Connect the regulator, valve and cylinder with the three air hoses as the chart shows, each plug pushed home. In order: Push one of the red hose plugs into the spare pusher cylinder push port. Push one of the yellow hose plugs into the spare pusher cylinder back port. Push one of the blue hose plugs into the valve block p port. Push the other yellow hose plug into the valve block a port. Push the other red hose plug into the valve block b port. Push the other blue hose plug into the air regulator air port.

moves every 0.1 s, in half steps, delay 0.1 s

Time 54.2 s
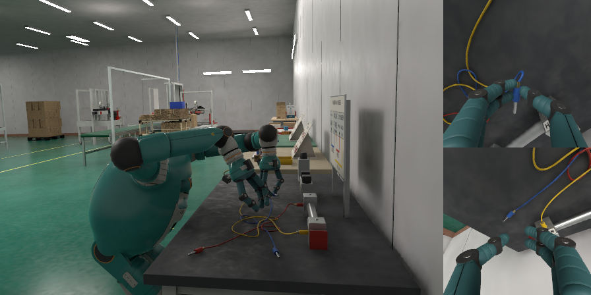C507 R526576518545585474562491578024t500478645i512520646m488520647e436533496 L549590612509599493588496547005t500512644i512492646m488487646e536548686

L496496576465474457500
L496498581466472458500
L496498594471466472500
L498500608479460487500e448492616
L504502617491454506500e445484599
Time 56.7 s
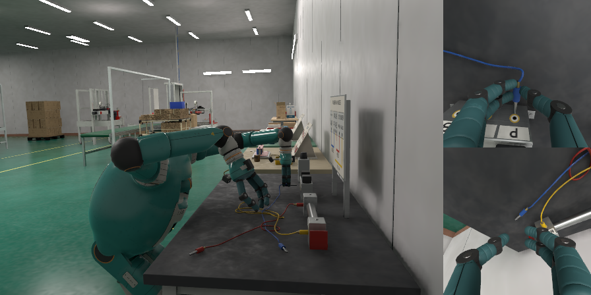C507 R526576519545585474563491577024t500478645i512520646m488520647e436533496 L577599687500600500512500599005t500512644i512492646m488487646e521551736

L521500495500500497500e511496485
L521500495e511496485
L525502496e509498484
L526504494
L526502494
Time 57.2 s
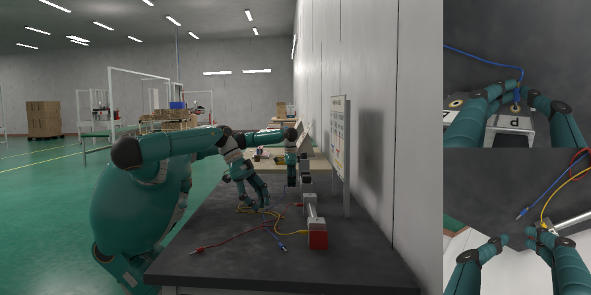C507 R526576519545585474562491578024t500478645i512520646m488520647e436532496 L582599686501600500512500599005t500512644i512492646m488488646e524551732

L531502495
L532500494
L536500494500500497500
L532502494
L525500496
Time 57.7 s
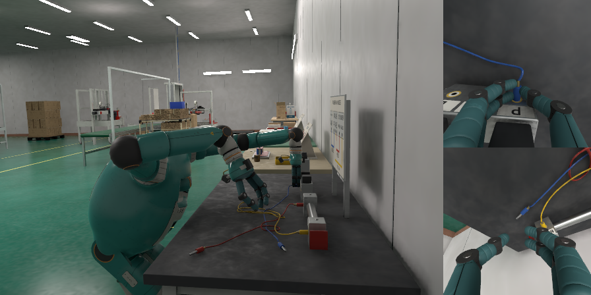C507 R526576519545585474562491578024t500478645i512520646m488520647e436532496 L587599685500600500514500599005t500512644i512492646m488488645e527552727

L525500496
L522500496
L506500499
L489500502
L489500502
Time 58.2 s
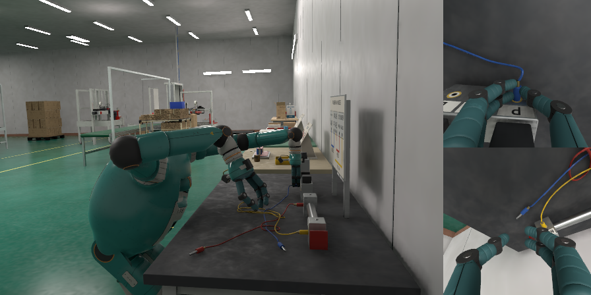C507 R526576519545585474563491577024t500478645i512520646m488520647e436532496 L586599685502600500514500599005t500512644i512492646m488488645e526552729

L490500500
hold
hold
L494502501t500483492
L496502499t500489495i500508496m500508497
Lt500500499i500497499m500499499
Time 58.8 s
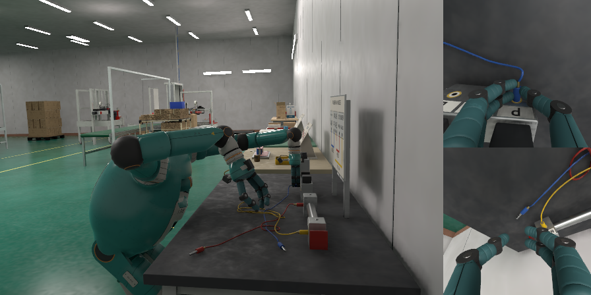C507 R526576519545585474563491577024t500478645i512520646m488520647e436532496 L586599685502600500513500599005t500512644i512492646m488488645e526552729

Lt500508502i500489501m500493501
Lt500509502i500488501m500492501
L494498501t500510502m500492502
L484484501t500505501m500496501
L470470498500498493500t500501500i500499500m500499500
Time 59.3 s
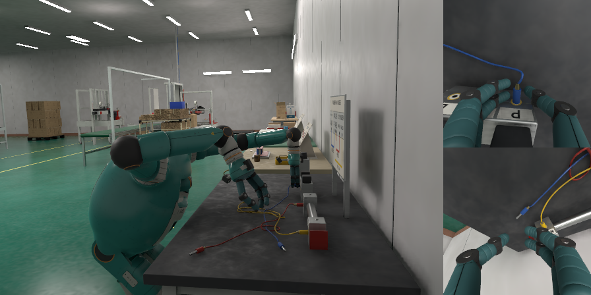C507 R526576519545585474563491578024t500478645i512520646m488520647e436532496 L584598685501600500513500599025t500522646i512480646m488479647e525551730

L458462494496488475500
L451466489493478458500
L448472487489474450500
L449478482485474449500
L446482476479470455500
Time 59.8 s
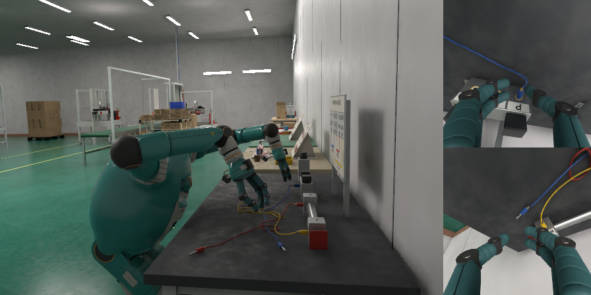C507 R526576519545585474562491578024t500478645i512520646m488520647e436532496 L574590682535594498497504600024t500521646i512480646m488480647e515547743

L441482472472466467500
L438484467468460486500
L437486464467454508500
L440490464470454525500e521492478
L443496463474456533500
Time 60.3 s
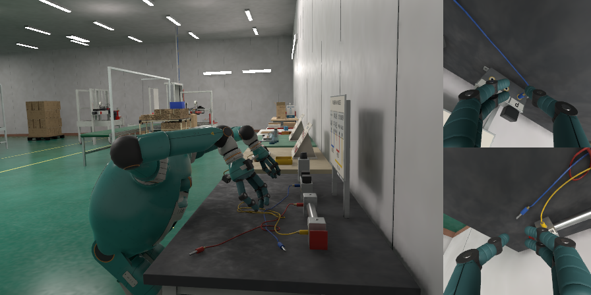C507 R526576519545585474563491577024t500478645i512520646m488520647e436532496 L556585672549587491459532585024t500521646i512480646m488480646e509544749

L444500464478454536500
L447502464483454540500
L450508463491456543500
L450514463498456543500
L447524464502456541500
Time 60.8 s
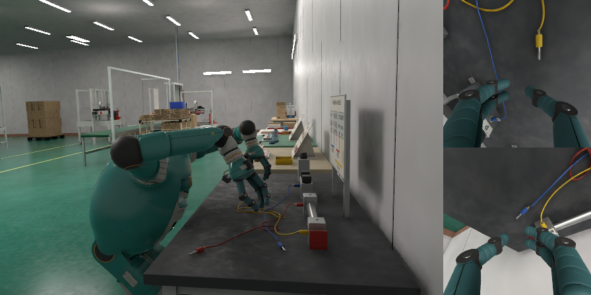C507 R526576519545585474563491577024t500478645i512520646m488520647e436532496 L542586663521597493421521557024t500521646i512480646m488480646e517545740

L445532463506456536500
L454536469507462525500
L465534477503472512500
L480522490501484506500
L492508497
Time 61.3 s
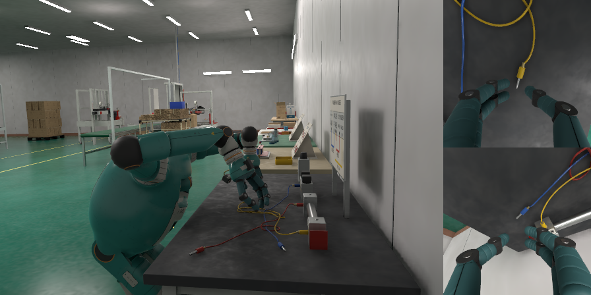C507 R526576519545585474563491578024t500478645i512520646m488520647e436532496 L530595655499600500404499526024t500521646i512480646m488480646e526550728

hold
hold
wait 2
L494510491498512499500t500499500
L487524481498524499500t500493498i500504499m500505499
L485536479500530497500t500496500i500503500m500503500
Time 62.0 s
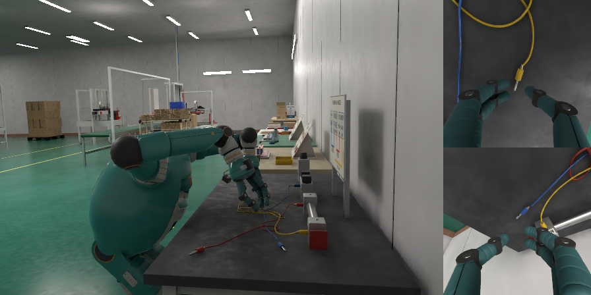C507 R526576519545585474563491578024t500478645i512520646m488520647e436532496 L529597653499600499405499532024t500521646i512480646m488480646e527552726

L487540483500530497500t500495498i500504499m500504499e507518490
L491540491498518499500t500489496i500509497m500509497
L496538495500506500500t500496501i500504501m500504501
L498526499t500499502i500502501m500502501
L500512500t500506503i500501502m500496502
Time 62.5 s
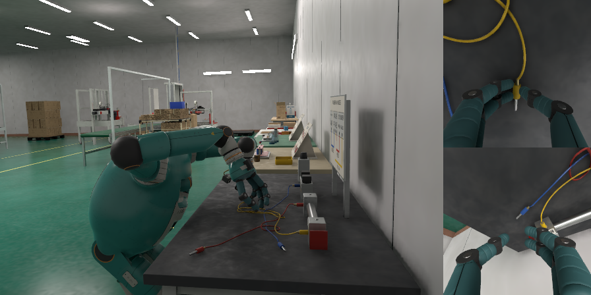C507 R526576519545585474563491578024t500478645i512520646m488520647e436532496 L526607650500600500412500548005t500510643i512488645m488488645e528556724

L502508501i500504500
hold
Li500505500
Lt500499500i500501500m500501500
Lt500491496i500506497m500507497
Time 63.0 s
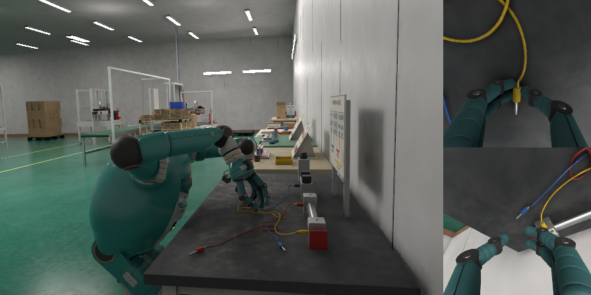C507 R526576519545585474563491577024t500478645i512520646m488520647e436532496 L526608650500600500412500548009t500515645i512490647m488485646e528557724

Lt500483492i500511494m500513495
Lt500480490i500514493m500515494
Lt500482491
Li500514494
L499502502
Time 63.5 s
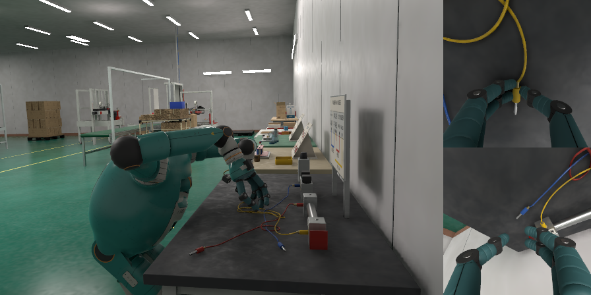C507 R526576519545585474563491577024t500478645i512520646m488520647e436532496 L526608650500600500412500548005t500512644i512491646m488487645e528557725

L499492502
L499480502
L503464502
L505458504
L503472502
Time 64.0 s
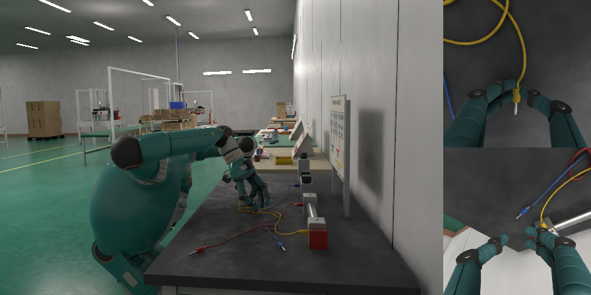C507 R526576519545585474563491578024t500478645i512520646m488520647e436532496 L527603650500600500412500548005t500512644i512491646m488487646e528554725

hold
hold
L500500500
L502496501500504500500
L513482512498514493500
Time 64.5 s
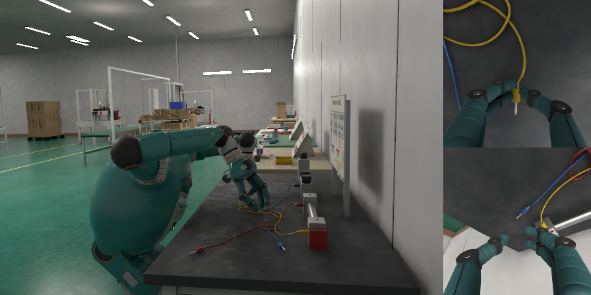C507 R526576519545585474563491578024t500478645i512520646m488520647e436532496 L527600651500600500413500549005t500512644i512491646m488487646e528553725

L527468524495526486500
L535464538495540476500
L537472544496548468500
L542482548499552467500
L546490549507554470500e453482557
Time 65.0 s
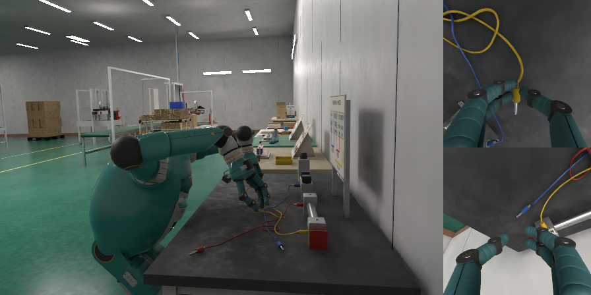C507 R526576519545585474562491578024t500478645i512520646m488520647e436532496 L536593659519598493435518574005t500512644i512491646m488487646e522549735

L549496545514554473500
L549502541517554473500
L553510536519554474500
L558512532521554478500
L562514523522548501500
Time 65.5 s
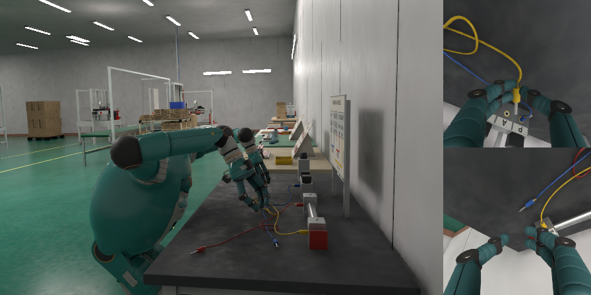C507 R526576519545585474562491578024t500478645i512520646m488520647e436532496 L552593672539592492490513599005t500512644i512491646m488487646e510547748

L565516516523542526500
L561518508519534541500
L553518502515524548500
L544516497510514537500
L538514495504504522500
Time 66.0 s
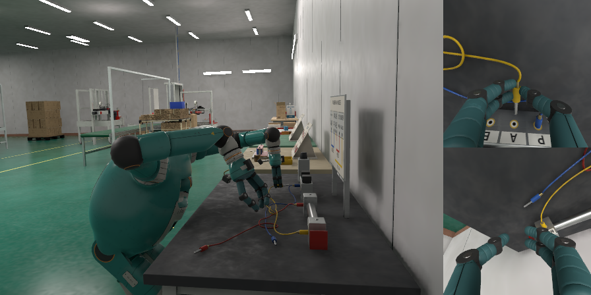C507 R526576519545585474563491577024t500478645i512520646m488520647e436532496 L565598675506600499515500599005t500512644i512491646m488487646e519551738

L522508496501500508500
L506502499502500501500
hold
L500500500
hold
